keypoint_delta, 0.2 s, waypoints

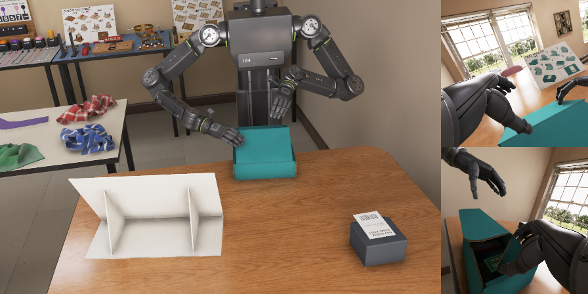R 2 801 1534, 65 76 -3, 53 -48 -70, 57, tips 13 6 105, 18 75 105, 4 75 105, -10 74 102, -22 72 92. L 143 703 1546, -45 81 -38, 3 44 90, 74, tips 12 4 105, 18 -82 106, 4 -83 105, -10 -83 102, -23 -80 90. Base. Camera 1666, -4 47 88, 100 8 0

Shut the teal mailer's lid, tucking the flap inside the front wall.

R497500498488506530510497495t500487500i499512499m500513500r500512500l499510496 L444515499493498530511522512t500500500i500500500m500500500r500500500l499498499 B500500500
